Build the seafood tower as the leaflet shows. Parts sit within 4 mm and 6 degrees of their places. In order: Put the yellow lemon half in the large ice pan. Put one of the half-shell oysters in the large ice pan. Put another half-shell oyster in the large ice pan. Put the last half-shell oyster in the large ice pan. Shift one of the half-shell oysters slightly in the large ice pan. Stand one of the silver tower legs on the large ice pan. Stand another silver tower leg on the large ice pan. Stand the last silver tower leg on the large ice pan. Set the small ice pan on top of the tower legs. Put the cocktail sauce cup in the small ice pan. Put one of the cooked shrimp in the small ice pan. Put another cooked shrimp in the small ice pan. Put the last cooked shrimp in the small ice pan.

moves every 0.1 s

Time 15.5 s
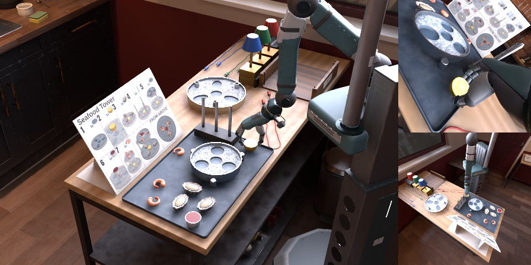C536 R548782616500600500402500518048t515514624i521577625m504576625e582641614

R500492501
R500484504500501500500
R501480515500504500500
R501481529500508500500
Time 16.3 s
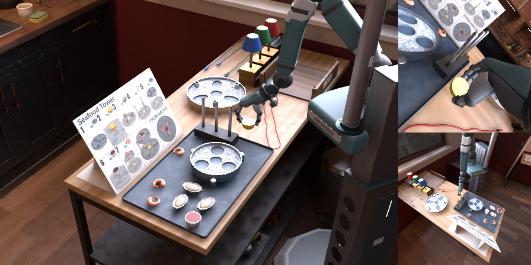C536 R547769639500600500408500538048t515514624i521577625m504576625e595631623

R487490564500513500500
R484492565500512499500
R482494564501510500500
R480496563501509500500
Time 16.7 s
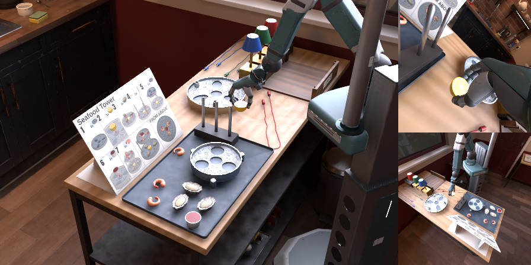C536 R541766664500600499416501554048t515514624i521577625m504576625e598632633

R478499562501508500500
R475501561500507500500
R472504559501506501500
R470505557501505501500
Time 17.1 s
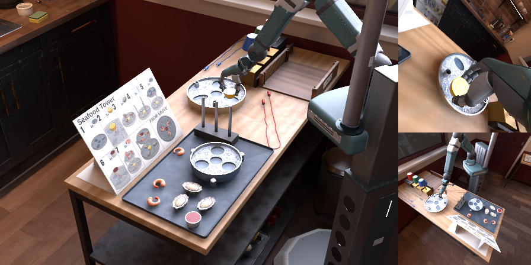C536 R531766689501600499422501562048t515514624i521577625m504576625e595641643

R470506552501504501500
R472507544500503500500
R479506531
R486504519501501501500
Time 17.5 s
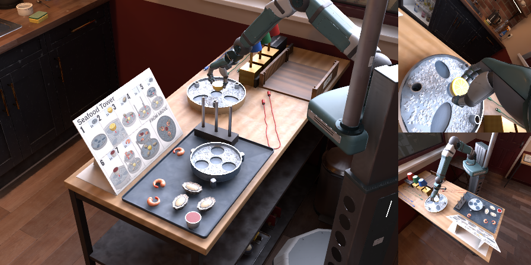C536 R521768706501600499425501566048t515514624i521577625m504576625e590652651

R493501509
hold
hold
hold
hold
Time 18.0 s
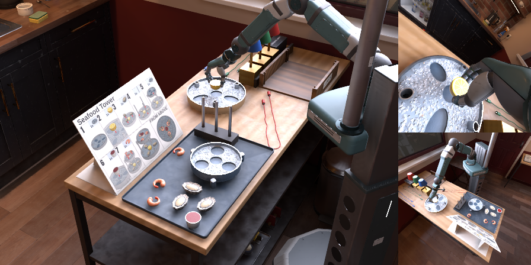C536 R519769709500600500425500566048t515514624i521577625m504576625e590654652

hold
hold
R501505500
R502511500
R502517500
